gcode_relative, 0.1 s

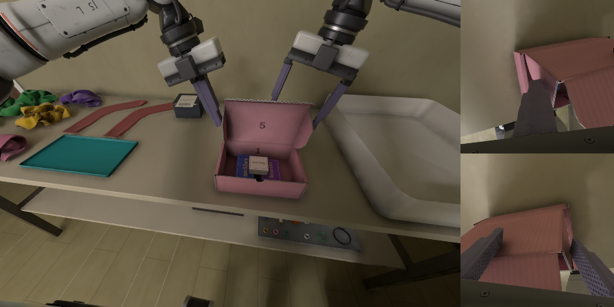R 535 -89 181, -1 21 -98, -32 -93 -20, 103. L 507 98 169, 1 -34 -94, 4 -94 34, 0. Base. Head 9 43. Camera 152 13 390, 72 11 -68, 15 -99 0

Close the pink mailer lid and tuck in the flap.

T1 G91 G1 X-7.6 Y0.8 Z-7.1 A0.0 B0.0 C0.0 S103.6
T2 G91 G1 X-8.1 Y-1.3 Z-6.3
